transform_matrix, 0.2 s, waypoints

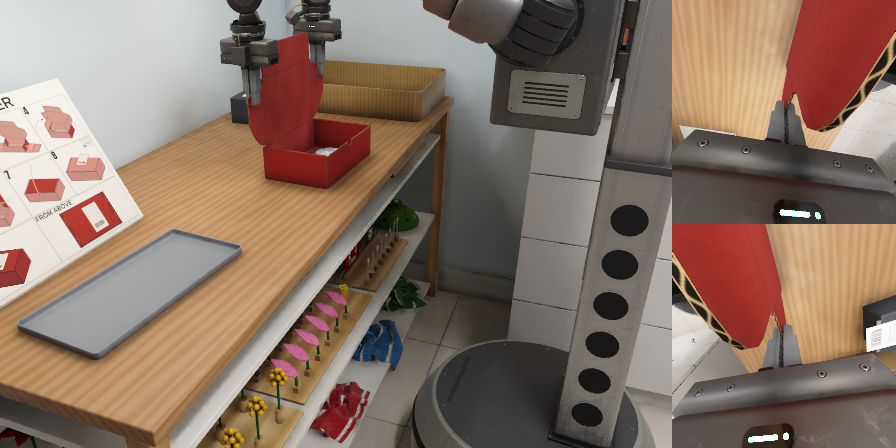R 637 -151 952, -1 0 -100, 100 -1 -1, 2. L 631 156 951, -1 0 -100, -100 -5 1, 2. Base. Camera -91 1227 1283, 40 -80 -44, -90 -44 -1
right matrix: 0.011 1.000 -0.008 0.637 1.000 -0.011 0.001 -0.151 0.001 -0.008 -1.000 0.952; gripper: 0.002
left matrix: 0.052 -0.999 -0.007 0.631 -0.999 -0.052 0.004 0.156 -0.004 0.007 -1.000 0.951; gripper: 0.002
base: 0.000 0.000 0.000

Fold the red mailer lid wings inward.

right matrix: 0.227 0.974 0.003 0.627 0.974 -0.227 -0.004 -0.149 -0.003 0.003 -1.000 0.952; gripper: 0.000
left matrix: 0.267 -0.964 0.004 0.620 -0.964 -0.267 -0.002 0.154 0.003 -0.003 -1.000 0.952; gripper: 0.000
